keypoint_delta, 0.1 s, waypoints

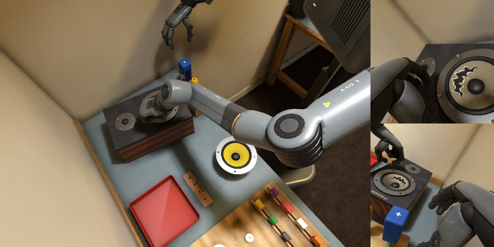R -77 655 737, 2 97 -25, -89 -9 -44, 64, tips 17 6 123, 27 87 125, 6 87 125, -16 87 121. L -174 735 432, 1 100 0, 99 -1 -16, 4, tips 17 -32 107, 25 -61 109, 6 -44 75, -13 -41 67. Base. Camera 928, -7 87 48, 100 9 0

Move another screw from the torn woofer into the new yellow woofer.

R500500500504500501496500498t500500500i500500500m500500500r500499500 L480512506498501500498501501t500500500i499500500m500500500r500500500 B500500500
